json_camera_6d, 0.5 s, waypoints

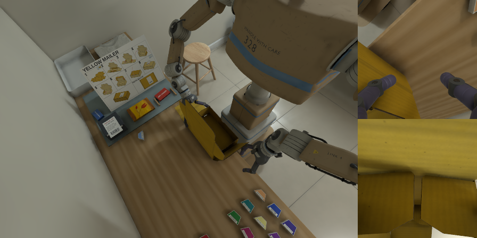R 118 -7 1036, 51 83 22, 81 -55 19, 126, tips 0 -87 137, 0 86 139. L 290 188 805, -29 49 82, -3 86 -52, 60, tips 0 40 146, 0 -37 147. Base. Camera 950, -11 -47 -88
{"right": {"position": [0.118, -0.007, 1.036], "rotation": [-0.279, -0.085, 0.956, 0.813, -0.550, 0.189], "gripper": 0.126, "thumb": [0.000, -0.087, 0.137], "index": [0.000, 0.086, 0.139]}, "left": {"position": [0.290, 0.188, 0.805], "rotation": [0.957, 0.175, 0.231, -0.032, 0.855, -0.517], "gripper": 0.060, "thumb": [0.000, 0.040, 0.146], "index": [0.000, -0.037, 0.147]}, "base": [0.000, 0.000, 0.000]}

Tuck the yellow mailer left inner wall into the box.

{"right": {"position": [0.118, -0.005, 1.038], "rotation": [-0.280, -0.083, 0.956, 0.815, -0.548, 0.191], "gripper": 0.126, "thumb": [0.000, -0.077, 0.142], "index": [0.000, 0.068, 0.146]}, "left": {"position": [0.253, 0.136, 0.822], "rotation": [0.958, 0.148, 0.245, -0.006, 0.866, -0.501], "gripper": 0.063, "thumb": [0.000, 0.040, 0.146], "index": [0.000, -0.041, 0.147]}, "base": [0.000, 0.000, 0.000]}
